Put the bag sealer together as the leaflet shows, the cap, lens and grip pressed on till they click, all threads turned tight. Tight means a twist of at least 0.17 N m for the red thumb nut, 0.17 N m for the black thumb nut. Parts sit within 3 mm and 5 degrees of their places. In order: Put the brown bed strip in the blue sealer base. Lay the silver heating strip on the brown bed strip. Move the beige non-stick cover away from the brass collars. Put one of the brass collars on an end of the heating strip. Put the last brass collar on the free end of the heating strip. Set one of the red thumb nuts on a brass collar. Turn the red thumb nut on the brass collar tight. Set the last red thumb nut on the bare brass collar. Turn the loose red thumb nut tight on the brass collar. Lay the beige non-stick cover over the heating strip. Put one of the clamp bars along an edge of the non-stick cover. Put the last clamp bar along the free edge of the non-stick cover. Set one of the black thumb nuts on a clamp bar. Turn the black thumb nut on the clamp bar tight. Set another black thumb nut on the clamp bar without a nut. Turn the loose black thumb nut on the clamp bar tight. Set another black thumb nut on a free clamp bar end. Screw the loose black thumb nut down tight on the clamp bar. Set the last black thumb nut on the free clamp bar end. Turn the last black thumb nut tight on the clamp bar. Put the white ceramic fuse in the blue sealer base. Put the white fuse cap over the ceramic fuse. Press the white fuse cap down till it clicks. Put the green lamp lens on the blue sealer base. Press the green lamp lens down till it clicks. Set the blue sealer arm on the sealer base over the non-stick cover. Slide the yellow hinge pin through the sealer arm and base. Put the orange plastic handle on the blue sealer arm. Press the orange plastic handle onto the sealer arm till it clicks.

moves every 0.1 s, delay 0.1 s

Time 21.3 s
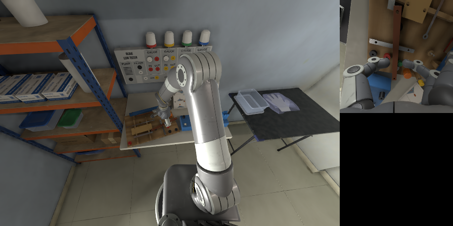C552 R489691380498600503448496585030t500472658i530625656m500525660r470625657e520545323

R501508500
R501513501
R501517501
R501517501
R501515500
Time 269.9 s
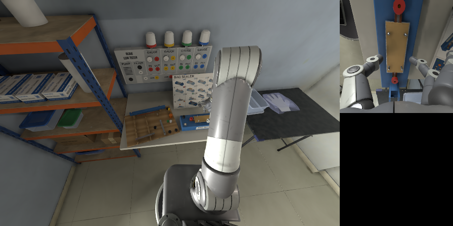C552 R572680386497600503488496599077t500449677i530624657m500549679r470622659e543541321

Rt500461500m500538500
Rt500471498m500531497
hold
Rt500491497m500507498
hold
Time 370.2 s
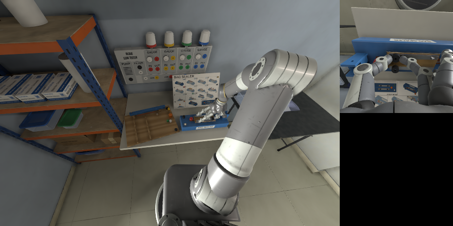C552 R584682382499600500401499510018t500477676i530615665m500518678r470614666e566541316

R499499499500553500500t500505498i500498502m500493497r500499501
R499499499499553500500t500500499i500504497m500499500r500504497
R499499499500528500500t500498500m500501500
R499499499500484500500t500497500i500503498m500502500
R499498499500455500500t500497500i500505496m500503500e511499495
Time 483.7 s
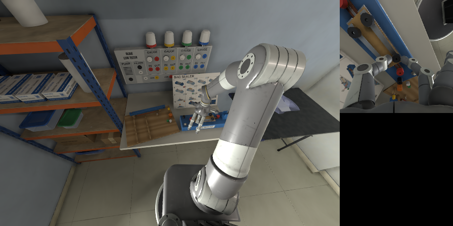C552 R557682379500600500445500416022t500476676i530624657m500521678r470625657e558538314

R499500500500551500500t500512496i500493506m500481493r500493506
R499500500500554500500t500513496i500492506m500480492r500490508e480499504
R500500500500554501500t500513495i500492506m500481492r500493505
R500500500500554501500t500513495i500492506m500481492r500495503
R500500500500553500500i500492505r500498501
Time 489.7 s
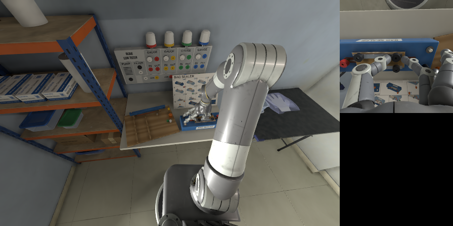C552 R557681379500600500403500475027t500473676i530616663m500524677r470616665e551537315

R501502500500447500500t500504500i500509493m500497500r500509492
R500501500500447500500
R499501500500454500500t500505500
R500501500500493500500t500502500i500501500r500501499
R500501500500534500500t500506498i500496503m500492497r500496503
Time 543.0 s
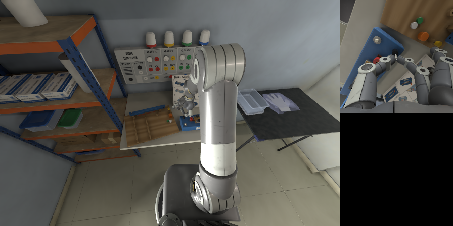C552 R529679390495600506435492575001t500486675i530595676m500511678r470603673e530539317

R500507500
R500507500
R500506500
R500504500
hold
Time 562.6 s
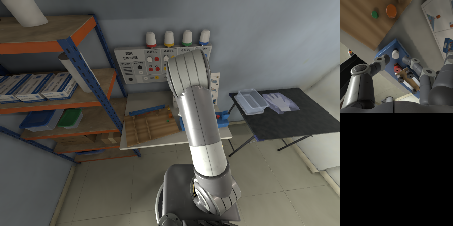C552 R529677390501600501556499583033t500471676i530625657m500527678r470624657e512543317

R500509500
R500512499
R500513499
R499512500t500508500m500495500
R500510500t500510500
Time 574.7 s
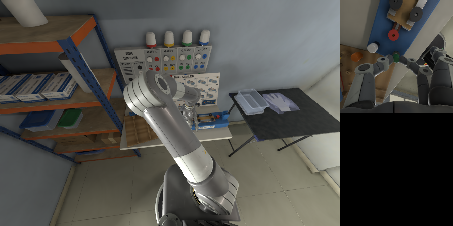C552 R531683373501600500552500414013t500480675i530595676m500517678r470594676e485554310

R500504500
R500503500
hold
hold
hold
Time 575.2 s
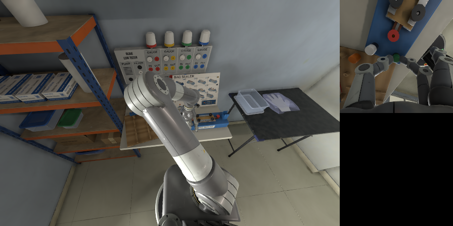C552 R531685373501600500552500414013t500480675i530595676m500517678r470594676e485554310

Rt500504499m500493498
Rt500501500m500499500
Rt500499500m500501500
Rt500497500m500503500
Rt500496499m500503499
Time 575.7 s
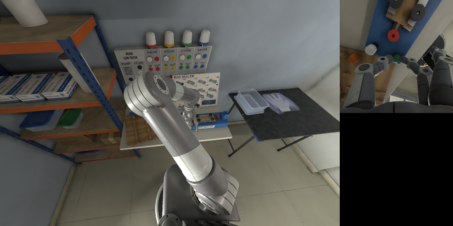C552 R531685373501600500552500414017t500479675i530595676m500519678r470594676e485554310

Rt500493500i500509496m500507500r500509496
Rt500495500i500517491m500506500r500516492
Ri500517490r500521488
Ri500516489r500519488
Rt500499500i500514489r500514490
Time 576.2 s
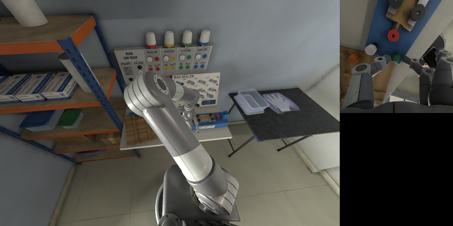C552 R531685373501600500552500414029t500473675i530611668m500526678r470612667e485554310

Ri500511491r500508493
Rr500504496
R500498500i500504497r500503497
R500494500
R500491500t500504500m500495500r500505496
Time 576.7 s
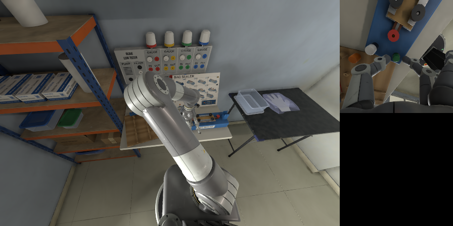C552 R531685373501600500552500414030t500472675i530625657m500526678r470620661e486554310

R501490499
R501493500m500495500
R500497500t500504501m500495500
Rt500504501m500495500
Rt500504500m500495500
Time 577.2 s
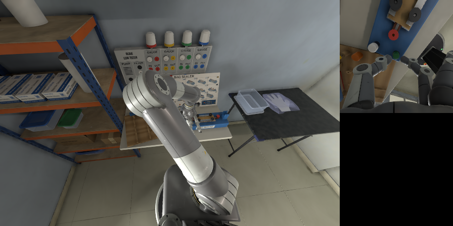C552 R531681373501600500552500414019t500477676i530625657m500520678r470625657e486552308

Rt500505500m500495500
Rt500505500m500495500
Rt500505500m500495500
Rt500505500m500495500
Rt500505500m500495500
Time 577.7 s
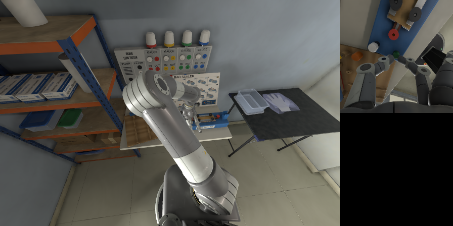C552 R531681373501600500552500414006t500483676i530625657m500512678r470625657e486552308

Rt500505500m500495500
R500501500t500505500
R500503500t500504499m500494498
R501505500t500515493i500497503m500476488r500497503
R501506500t500511495i500491508m500482491r500493506
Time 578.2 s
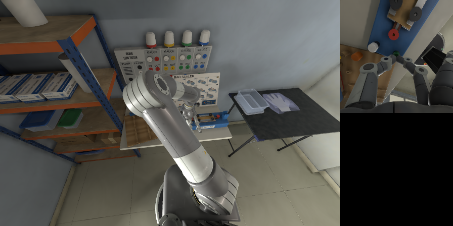C552 R531682373501600500552500414000t500488676i530625657m500508678r470625657e486553309

R500508500t500505498m500492497r500493506
R500511501t500502499i500491507m500497499r500492506
R500513501t500508496m500487495r500493506
R500513501t500522488i500498501m500468482
R500514501t500534479i500496502m500452466r500494504
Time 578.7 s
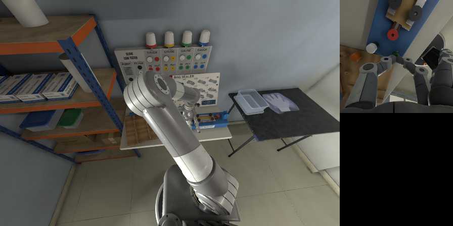C552 R531683373500600500552500414000t500489675i530613666m500506676r470614666e486553310

Rt500536478i500493504m500450463
Rt500535478i500492505r500495503
Ri500492505r500493504
R500513501i500492505r500493504
R500511501t500531482i500491504m500455470r500492504
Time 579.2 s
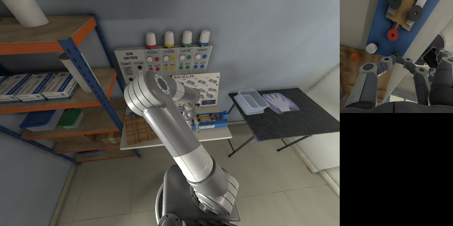C552 R531683373500600501552500414000t500490674i530604672m500506675r470605671e486553310

R500507501t500526486i500492504m500461477r500492504
R500502501t500522488i500498501m500466480r500497502
R500496501t500507495i500512494m500486492r500510494
R500494501t500489500i500520488m500511500r500518489
R501494500t500483501i500519488m500520502r500516490
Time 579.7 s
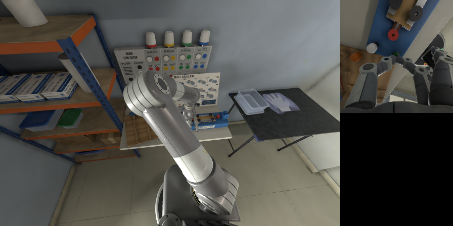C552 R531682373501600500552500414000t500488674i530603672m500506676r470604672e486552308

Ri500515489r500516489
Ri500511491r500511491
hold
hold
Rr500504496
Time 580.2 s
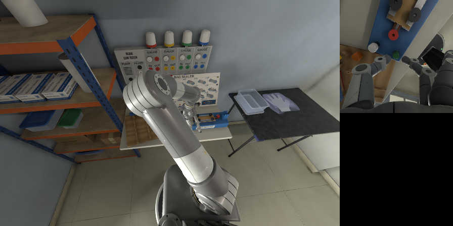C552 R531681373501600500552500414029t500473676i530624658m500525678r470621660e486552308

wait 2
Rr500503497
R500501500
R500502500
R500505500
R500509500r500503497
R500511500t500508500m500492500r500504496
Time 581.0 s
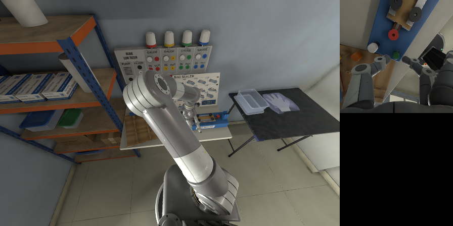C552 R531683373500600500552500414030t500472676i530625657m500526678r470621661e486553309

R500509501t500502500i500499501m500497500r500504497
R500506500t500503499i500495504m500496499r500501499
Rt500505500i500500499m500495500r500504496
Rt500504500i500502499m500496500
Rm500496501
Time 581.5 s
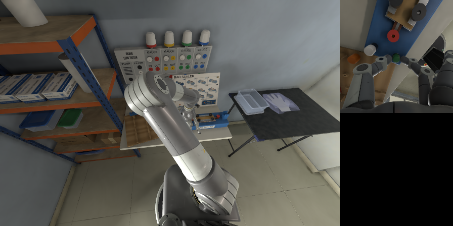C552 R531686373501600500552500414018t500478675i530622659m500519678r470622659e485555311

Rt500499500m500499500
Rt500502499i500496504m500496498r500496503
Ri500494505r500494505
Rt500504499i500493506m500496498r500494505
Ri500492506m500496499r500495504
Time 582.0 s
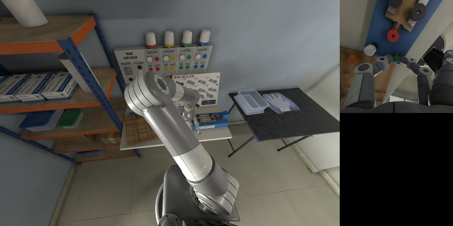C552 R531686373501600500552500414016t500479675i530619661m500518677r470619661e485555311

Ri500492506r500494505
Rr500494505
Ri500496503r500494504
hold
R500499500
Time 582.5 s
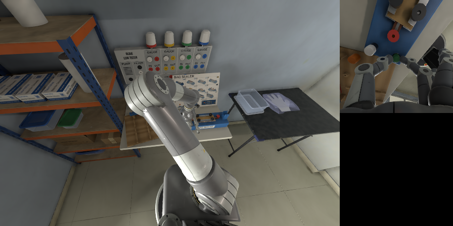C552 R531686373501600500552500414015t500479675i530611667m500518678r470611667e485555311

R500497500
R500496500
R500495500
hold
R500499500m500496499
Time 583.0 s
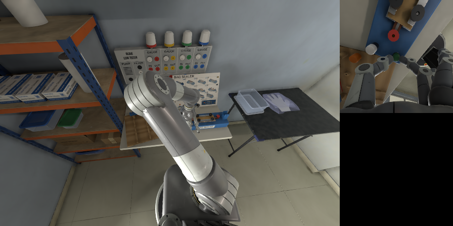C552 R531684373501600500552500414012t500481675i530611668m500517678r470610668e486554310

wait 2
Rt500501500m500498500
Rt500499500m500501500
Rt500498500m500502500
Rt500497500m500503500
Rt500496500m500504500
Rt500492500i500504497m500508500r500504497
Ri500509494m500507500r500509494
Ri500510492r500510493
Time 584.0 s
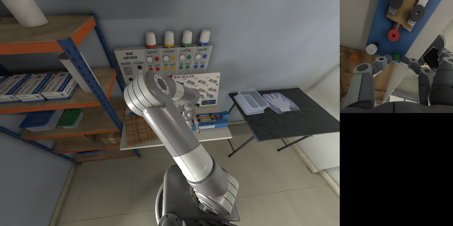C552 R531684373501600500552500414027t500474675i530615665m500524678r470614665e486554310

Ri500509493m500503500r500509493
Rt500498501i500506495r500506495
hold
Ri500501499
Rr500501499
Ri500501499
Ri500502498
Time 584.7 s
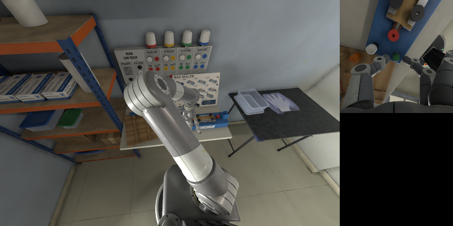C552 R531684373501600500552500414033t500470676i530623659m500527678r470624657e486554310

R500498500500499500500
R499494501500498500500
R496490502500494500500i500503497
R491486504500488500500
R484485508500481500500t500497500m500503500
R477486511500474500500
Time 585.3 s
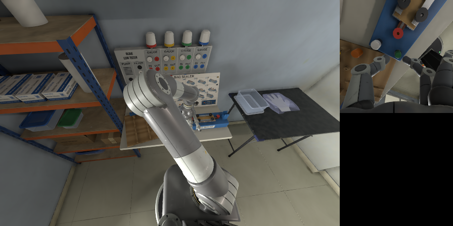C552 R528679374501600500563500423033t500470676i530622659m500527678r470624657e487550306

R470489514500469500500
R466494515500466500500
R463498517500465500500
R463499518500465500500
R463500517500464501500
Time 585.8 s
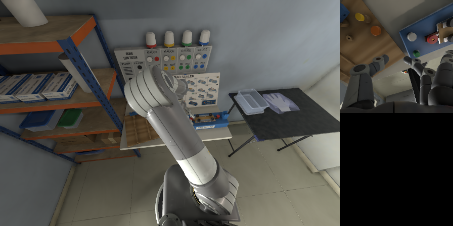C552 R509675383501600500597499476039t500468676i530622659m500530678r470624657e489548306

R463500517500464501500
R463500517500464500500
R463500517500465500500
R463499517500465501500e498509510
R464499518500465501500
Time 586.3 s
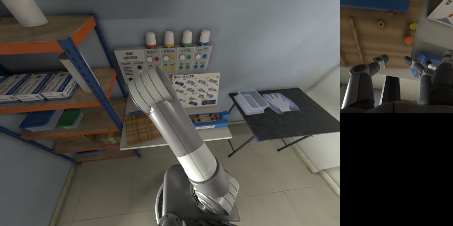C552 R489675392501600500590500544039t500468676i530622659m500530678r470624657e489552311

R463500518501464501500
R463500518501464501500
R463500516500464500500
R464501517500465500500
R465505517500465501500
